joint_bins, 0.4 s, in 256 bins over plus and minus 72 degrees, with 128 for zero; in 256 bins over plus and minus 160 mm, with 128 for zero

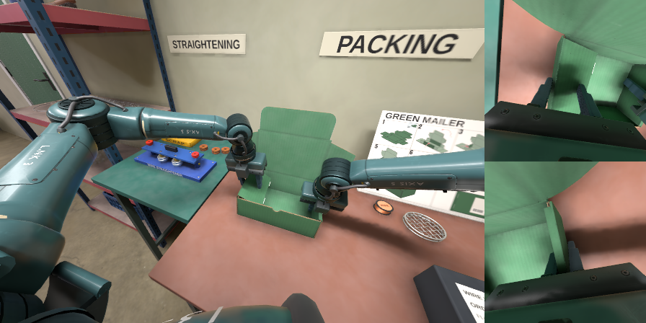R joints 108 23 -124 101 -100 58 -96, 503 -97 20, 33 -3 -94, -5 -100 2, 13. L joints 101 37 -103 102 -89 70 -119, 493 116 82, 18 -14 -97, -7 -99 13, 48. Torso joints 326. Base. Camera 109 27 450, 78 24 -58, 30 -95 0

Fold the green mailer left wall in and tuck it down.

127 128 128 128 127 128 128 30 128 114 118 123 115 136 141 110 131 128 128 128
